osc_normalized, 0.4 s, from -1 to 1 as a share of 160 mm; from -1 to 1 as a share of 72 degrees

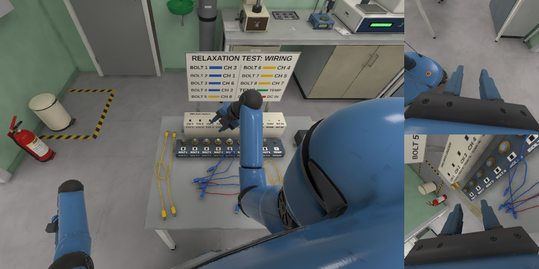R 527 -371 1124, 46 21 -86, -80 -32 -50, 40. L 447 341 928, -55 50 -67, 67 74 0, 36. Base. Head -31 52. Camera 95 -30 1757, 53 -32 -79, -51 -86 0

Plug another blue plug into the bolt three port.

[-0.004, -0.002, 0.003, 0.000, 0.000, 0.000, 0.15, 0.000, -0.002, 0.000, 0.000, 0.000, 0.000, 0.23, 0.021, -0.362, -0.136, 0.000, 0.000]
